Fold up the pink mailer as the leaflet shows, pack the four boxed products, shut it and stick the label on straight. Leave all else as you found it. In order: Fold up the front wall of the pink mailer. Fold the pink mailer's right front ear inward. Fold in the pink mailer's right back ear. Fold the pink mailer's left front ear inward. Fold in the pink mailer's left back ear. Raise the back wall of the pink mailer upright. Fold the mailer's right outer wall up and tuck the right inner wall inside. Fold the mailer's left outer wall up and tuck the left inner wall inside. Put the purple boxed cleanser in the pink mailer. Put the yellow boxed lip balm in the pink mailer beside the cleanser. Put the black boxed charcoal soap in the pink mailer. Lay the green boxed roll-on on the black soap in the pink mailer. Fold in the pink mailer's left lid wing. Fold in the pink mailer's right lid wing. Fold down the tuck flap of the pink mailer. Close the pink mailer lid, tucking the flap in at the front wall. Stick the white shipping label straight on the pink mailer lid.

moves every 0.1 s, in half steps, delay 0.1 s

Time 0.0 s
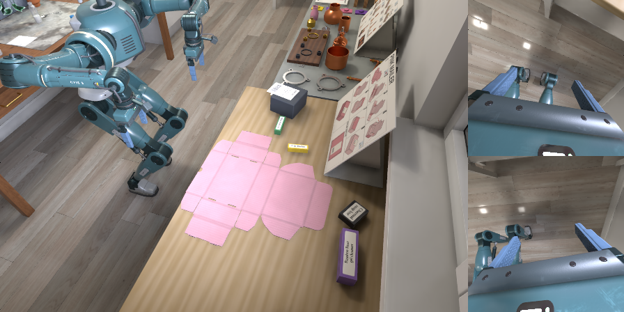C547 R406682445500600499479499402110e331620452 L451686547500600500479500402110e452643621

hold
R500494500 L500496500
R500482500e500482500 L500482500e500482500
R500464500e500464500 L500464500e500464500
R500452500e500454500 L500450500e500452500
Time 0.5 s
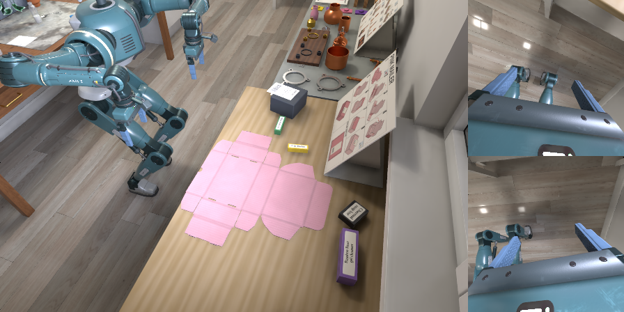C547 R406679445500600499479499402110e331619452 L451684547500600500479500402110e452642621

R500448500e500454500 L500448500e500452500
R500450500e500454500 L500450500e500452500
R500454500e500454500 L500454500e500454500
R500458500e500456500 L500458500e500456500
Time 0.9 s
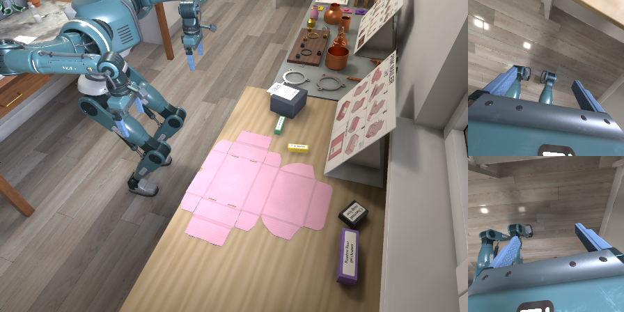C547 R406670445500600499479499402110e331609452 L451674547500600500479500402110e452631621

R500466500e501460498 L500466500e500462500
R500482500e501472498 L500482500e500476500
hold
L500502500
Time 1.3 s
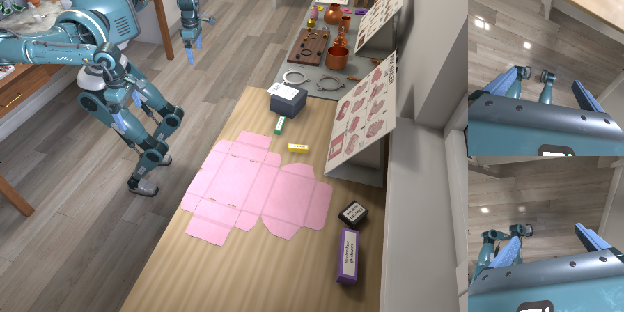C547 R406663445500600499479499402110e331601452 L450667547500600500479500402110e452624621

hold
hold
hold
B501499500
B502496499
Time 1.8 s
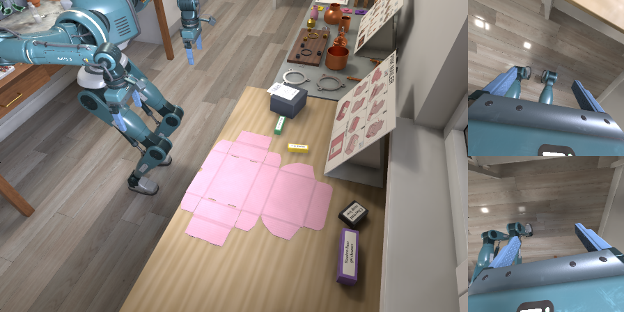C547 R406663445500600499479499402110e331601452 L451667547500600500479500402110e452624621

B505493498
B507489497
B509486497
B511482496
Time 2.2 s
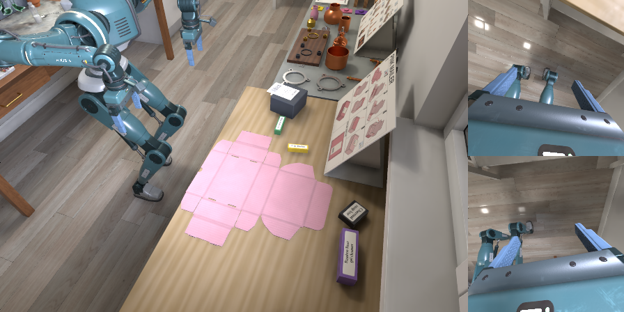C547 R406663443500600499479499402110e332601449 L451667544500600500479500402110e454624618

B513480495
B515477494
B517474494
B518471493
